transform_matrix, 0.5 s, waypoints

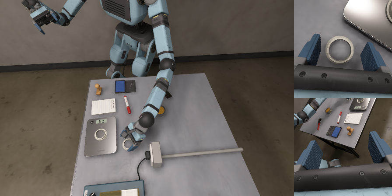R 578 -63 368, 12 92 -37, 94 -23 -26, 94. L 715 643 44, 63 -23 -74, -34 -94 0, 82. Camera 890 909 837, -47 -37 -80, -64 77 1
right matrix: 0.326 0.938 0.119 0.578 0.312 -0.225 0.923 -0.063 0.892 -0.263 -0.366 0.368; gripper: 0.094
left matrix: 0.697 -0.336 0.633 0.715 -0.248 -0.942 -0.227 0.643 0.673 0.001 -0.740 0.044; gripper: 0.082

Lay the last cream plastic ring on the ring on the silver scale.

right matrix: 0.326 0.938 0.119 0.578 0.313 -0.226 0.923 -0.063 0.892 -0.264 -0.367 0.367
left matrix: 0.697 -0.335 0.634 0.720 -0.247 -0.942 -0.225 0.644 0.673 0.000 -0.740 0.020
